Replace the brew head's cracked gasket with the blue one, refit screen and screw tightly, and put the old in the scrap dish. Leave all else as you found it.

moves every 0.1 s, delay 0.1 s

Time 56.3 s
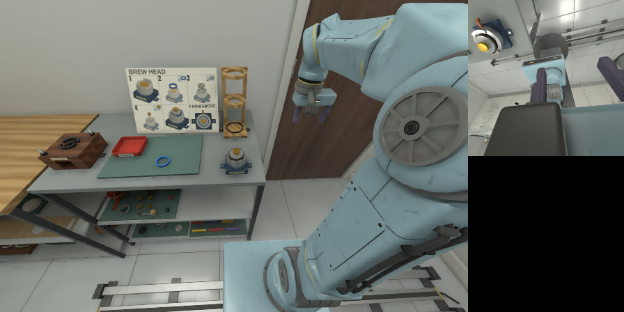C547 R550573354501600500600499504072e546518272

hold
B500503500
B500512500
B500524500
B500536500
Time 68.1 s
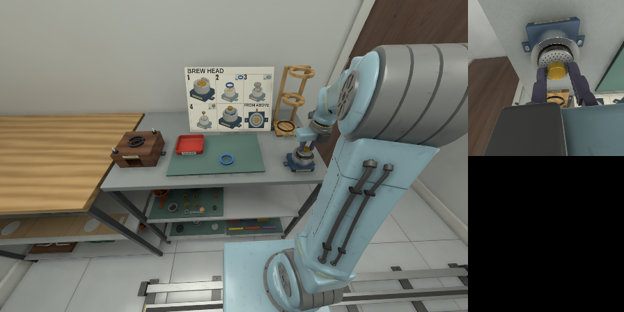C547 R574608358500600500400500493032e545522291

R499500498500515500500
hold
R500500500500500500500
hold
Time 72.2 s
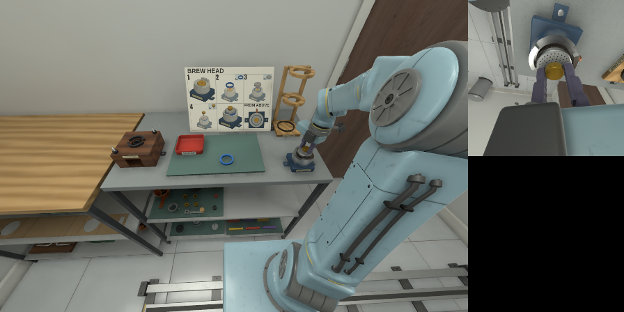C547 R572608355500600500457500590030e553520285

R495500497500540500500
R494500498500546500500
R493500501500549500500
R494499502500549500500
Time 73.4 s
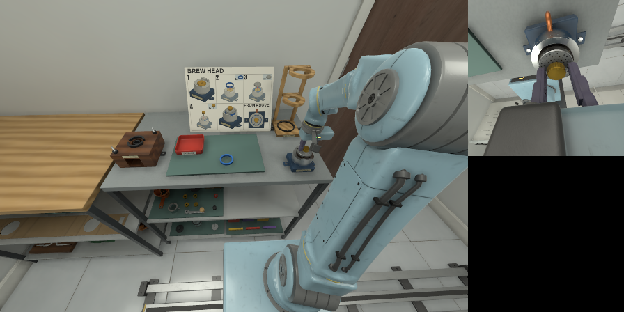C547 R567608358500600500600500504032e550521287

R502500506499551501500
R504500506499553500500
R506500505500554500500
R505500504500553500500
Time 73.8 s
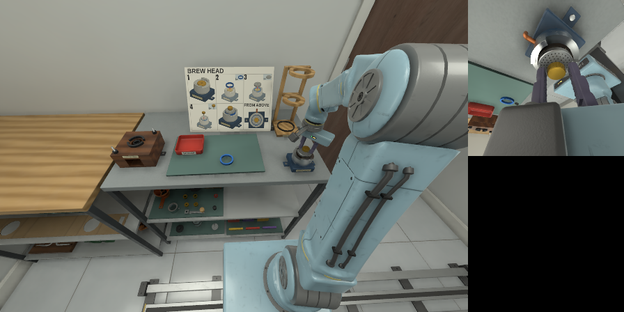C547 R568608361500600500567500425032e549521290

R506500503500553500500
R507500502500553500500
R507500500500553501500
R507500498499553501500
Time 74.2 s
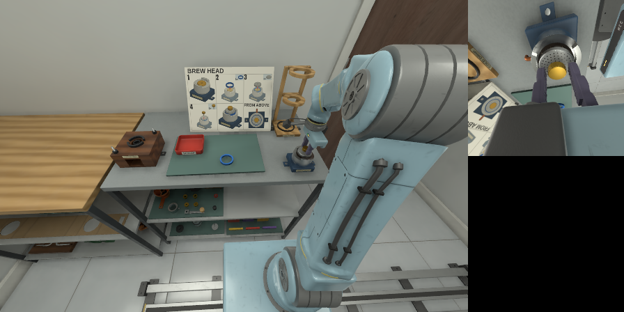C547 R571608362500600500493500400032e548522291

R506500497499553500500
R506500496500553500500
R505500495500553500500
R504500494500553500500
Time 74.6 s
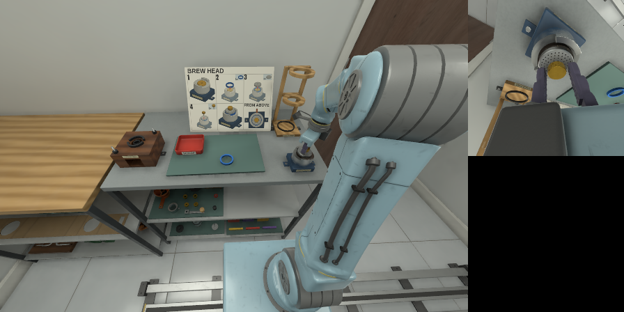C547 R574608360500600500424500435032e547522292

R502500494500552500500
R500500494500547500500
R499501495499542500500
R498500496500530500500
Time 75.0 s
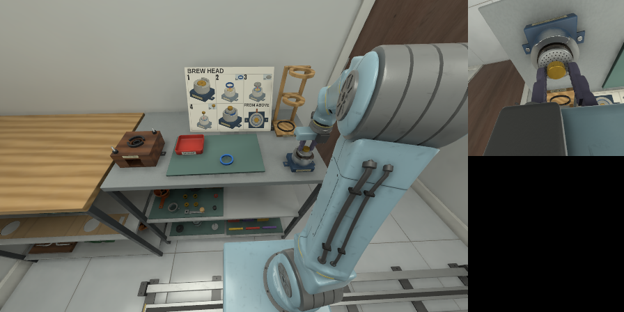C547 R574608358500600500400500503032e545522290

R499500498500513500500
hold
hold
hold
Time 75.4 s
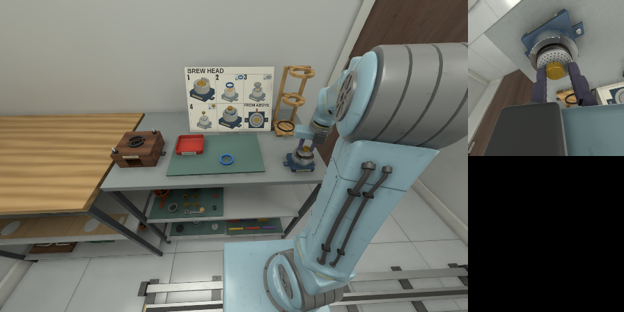C547 R574608357500600500403500523032e545521290

hold
R500500502500484500468
R499500504501467500500
R499500505501456500500
R498500505500451500500
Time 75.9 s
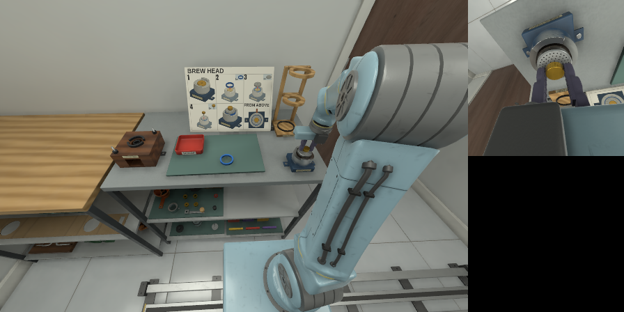C547 R574608358500600500400500500025e545522290

R498500505500450500500
R497500504500447500500
R496500504500446500500
R496500503500448500500
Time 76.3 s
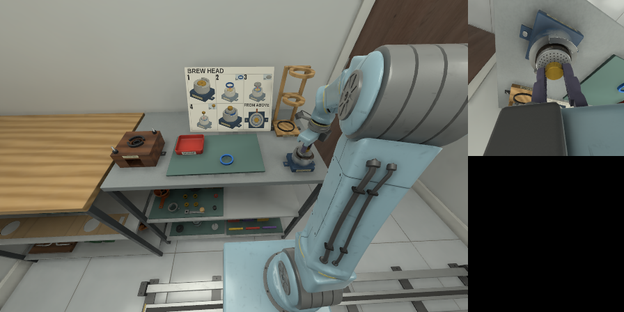C547 R573608360500600500428500430024e547522291

R495500502500446500500
R495500501501447500500
R495500500501446500500
R495500499501447500500
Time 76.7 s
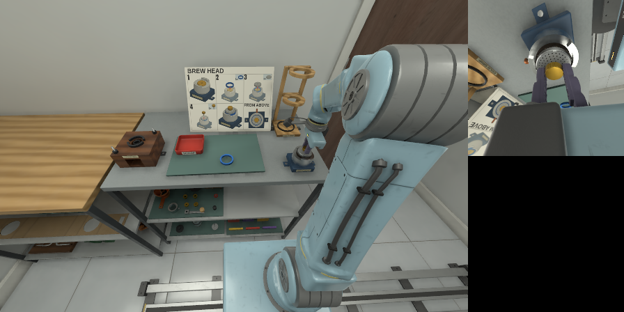C547 R571608361500600499499499400024e548522291

R496500498501447500500
R496500497501447500500
R497500496501448500500
R498499496501448500500
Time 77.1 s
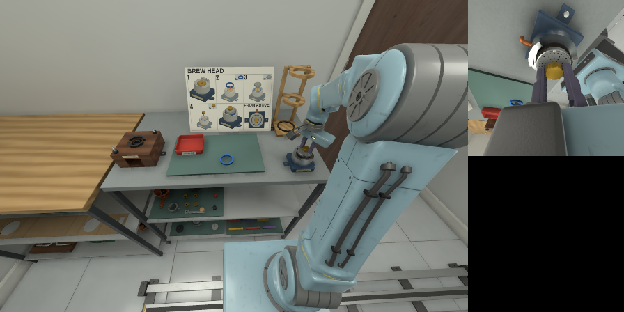C547 R569608360500600499570499429024e549521290

R498499495501448501500
R499499495501448501500
R500499495501450501500
R501499495501450501500
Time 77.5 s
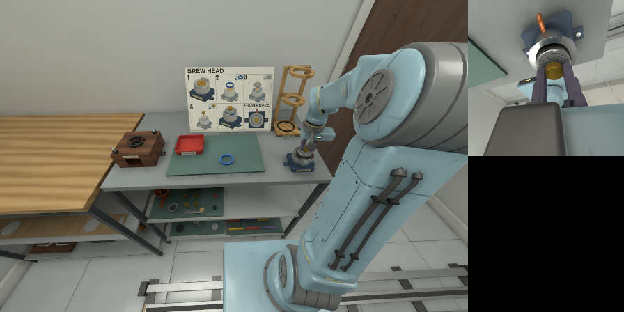C547 R568608358501600499600499499024e550521287

R502499496501449501500
R503499496501450501500
R504499497501451501500
R504499498500452500500
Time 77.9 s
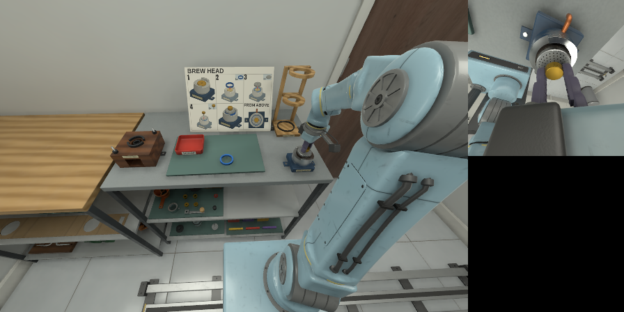C547 R569608356500600500574500567024e551520285

R505499498500450500500
R505499499501451500500
R505499500501451500500
R504499501501455500500
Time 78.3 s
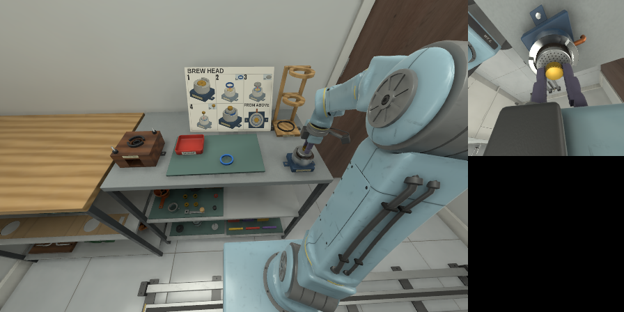C547 R570608355500600500510500599024e552520284

R504499501501459500500
R502499501501474500500
hold
hold
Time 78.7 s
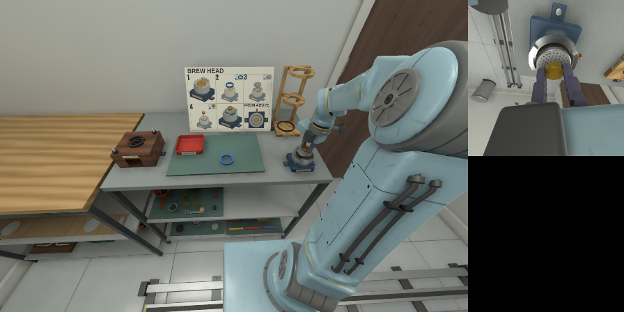C547 R572608355500600499458501591024e553520285

R499499498501515500510
R497499496501532500508
R495500497500543501500
R494501499500547501500
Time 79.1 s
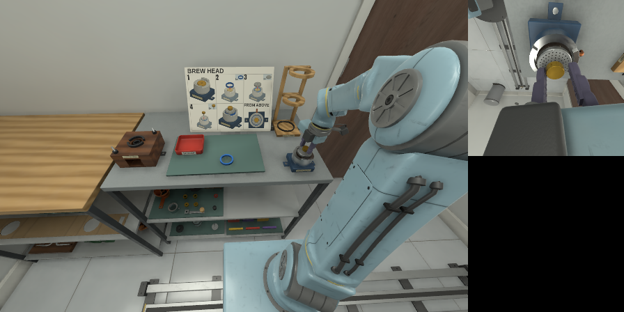C547 R572608354501600500477500597034e552520284

R494500501500549500500
R494500502500548500500
R494500503499549500500
R495500504499550500500
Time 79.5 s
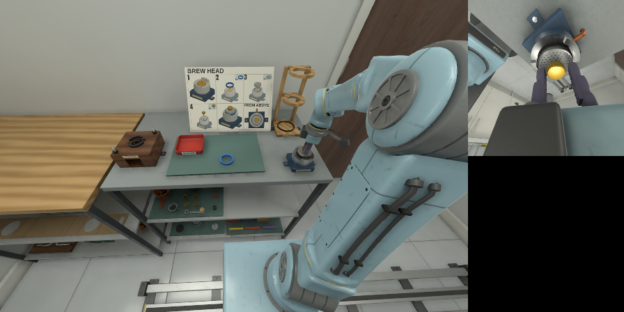C547 R569608354500600501545500589032e551520284

R495500505500549500500
R497500505500548500500
R498500506499549500500
R499501507499549500500
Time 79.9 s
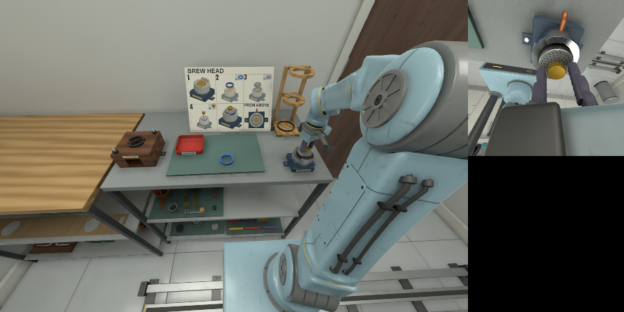C547 R567608356500600500590500544032e550520285

R500500507500550500500
R501500507500552500500
R503500506500551500500
R504500506499553500500
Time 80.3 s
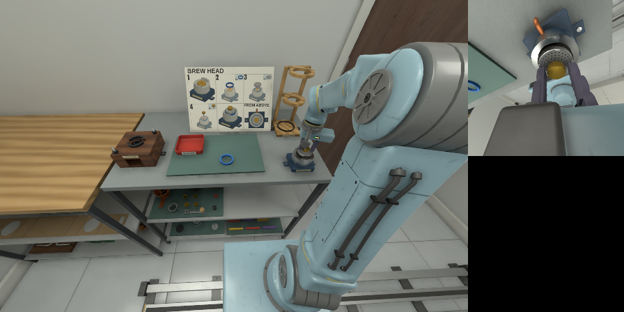C547 R567608359500600500593500462032e549521288

R506500505500554501500
R506501504500554501500
R507500502500554500500
R507500501499553500500
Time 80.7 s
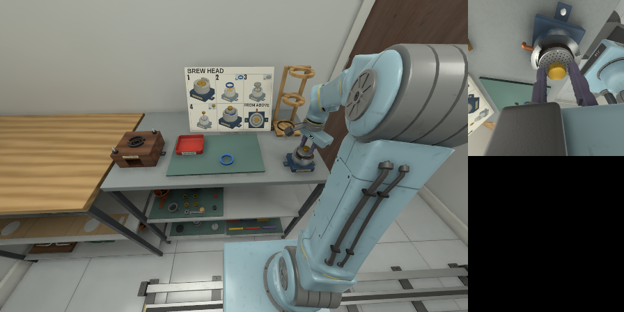C547 R569608361500600500538500407032e549522291

R507500500499554500500
R506500498500553500500
R506500497500553500500
R506500496500552500500
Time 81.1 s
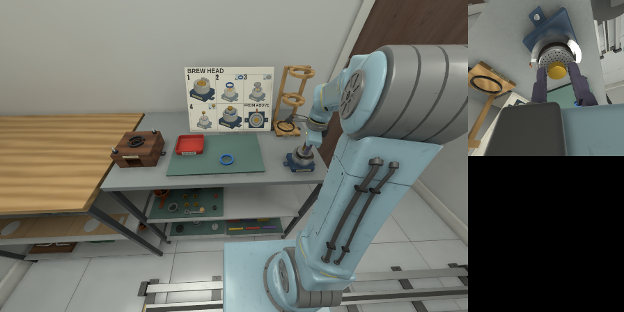C547 R572608361500600500459500409032e547522292

R505500495500553501500
R503499494500552501500
R502500493500552500500
R500501494499548500500
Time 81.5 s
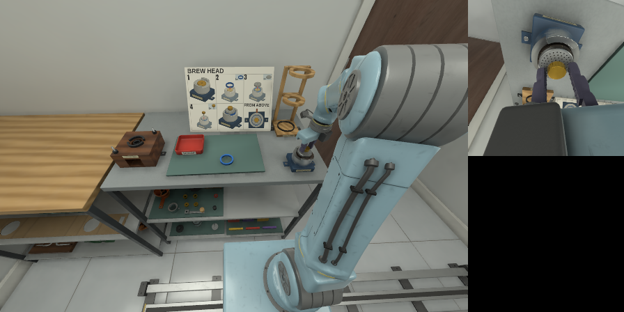C547 R574608359499600500407500463032e546522291

R498500495499540500500
R498500497500525500500
R499500498500510500500
hold
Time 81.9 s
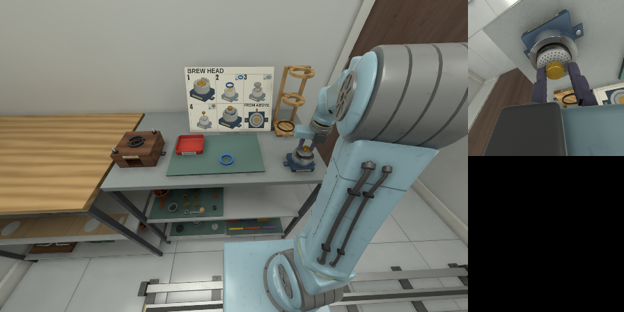C547 R574608357500600500402500520032e545521290

hold
R500499502501484500468
R500499504501467500500
R499500505500457500500
